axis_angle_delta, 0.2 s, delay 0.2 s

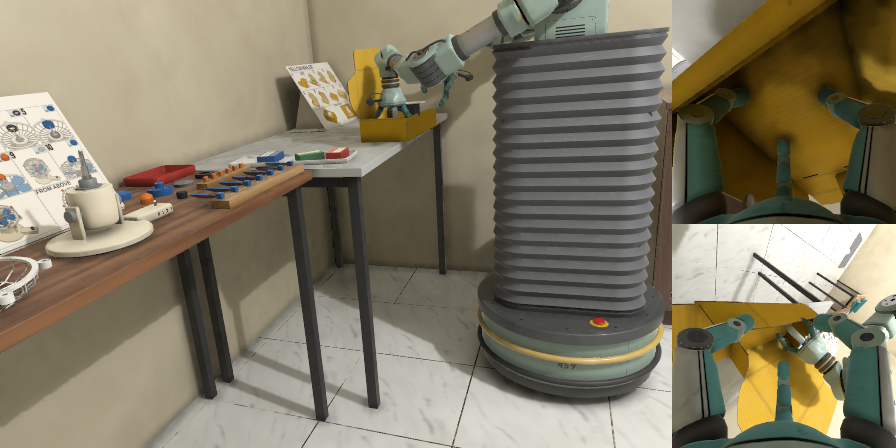R 425 -226 881, 13 75 -65, 12 63 76, 75, tips 0 -46 146, 39 23 146, -39 23 146. L 541 -37 777, -1 0 -100, 99 -11 -1, 84, tips 0 51 147, 43 -26 146, -43 -25 146. Base. Camera 65 1673 1029, 37 -88 -30, -93 -36 -10

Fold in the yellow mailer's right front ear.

right position: 4.3 0.0 -4.9; rotation: 0.10 -0.99 0.05 0.5; gripper: 7.6; thumb: 0.0 0.0 0.0; index: 0.0 0.0 0.0; middle: 0.0 0.0 0.0
left position: -0.1 0.3 -1.4; rotation: 0.31 -0.95 0.05 0.5; gripper: 8.5; thumb: 0.0 -0.1 0.0; index: 0.2 0.7 0.1; middle: -0.6 0.2 0.1
base: 0.0 0.0 0.0
